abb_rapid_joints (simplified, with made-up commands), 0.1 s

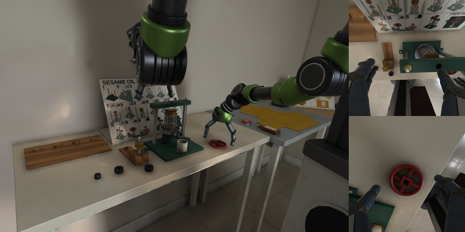R joints -3 13 62 36 -52 117, 575 -148 857, 0 0 -100, -65 -76 0, 113, tips 0 -66 146, 12 65 147, -12 65 147. L joints 1 18 89 39 -95 111, 594 162 1057, 0 0 -100, 25 -97 0, 126, tips 0 74 145, 12 -74 147, -12 -73 146. Torso joints 816. Base. Camera -209 314 1242, 91 -27 -31, -26 -96 8
T_ROB_R: MoveAbsJ [-2.5,13.5,62.4,36.3,-52.0,116.7], v10, fine, tool0;
T_ROB_R: g_MoveTo 113.3;
T_ROB_R: Set_thumb [0.0,-65.6,145.5];
T_ROB_R: Set_index [11.5,64.6,146.6];
T_ROB_R: Set_middle [-11.5,64.9,146.7];
T_ROB_L: MoveAbsJ [1.1,18.4,89.3,38.7,-94.9,111.3], v10, fine, tool0;
T_ROB_L: g_MoveTo 126.1;
T_ROB_L: Set_thumb [0.0,74.4,145.3];
T_ROB_L: Set_index [11.5,-73.8,146.6];
T_ROB_L: Set_middle [-11.5,-73.5,146.4];
Set_torso [816.1];
Set_base [0.0,0.0,0.0];

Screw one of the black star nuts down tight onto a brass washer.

T_ROB_R: MoveAbsJ [-2.5,13.4,62.5,36.3,-52.0,116.7], v10, fine, tool0;
T_ROB_R: g_MoveTo 113.6;
T_ROB_R: Set_thumb [0.0,-65.9,145.4];
T_ROB_R: Set_index [11.5,64.9,146.4];
T_ROB_R: Set_middle [-11.5,64.9,146.1];
T_ROB_L: MoveAbsJ [1.7,15.9,94.8,38.8,-97.0,113.7], v300, fine, tool0;
T_ROB_L: g_MoveTo 107.5;
T_ROB_L: Set_thumb [0.0,61.9,145.3];
T_ROB_L: Set_index [11.5,-61.3,146.7];
T_ROB_L: Set_middle [-11.5,-60.5,146.4];
